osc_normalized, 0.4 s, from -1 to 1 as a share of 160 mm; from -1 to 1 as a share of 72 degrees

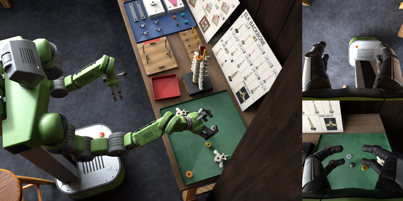R 732 -291 960, 80 1 -60, 1 -100 0, 40, tips 18 -28 131, 18 28 131, -18 28 131, -18 -28 131. L 342 184 715, 0 0 -100, 0 -100 0, 126, tips 18 74 147, 18 -74 147, -18 -74 147, -18 74 147. Base. Camera 401 -746 2196, 7 47 -88, 96 -28 -7

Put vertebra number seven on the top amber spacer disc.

[0.035, -0.516, -0.296, -0.003, -0.001, 0.013, 0.37, 0.000, 0.000, 0.000, 0.000, 0.000, 0.000, 0.000, 0.000, 0.000, 0.000, 0.000, 0.000, 0.001, -0.002, 0.000, 0.000, 0.000, 0.000, -1.00, 0.000, 0.000, 0.000, 0.000, 0.000, 0.000, 0.000, 0.000, 0.000, 0.000, 0.000, 0.000, 0.000, 0.000, 0.000]
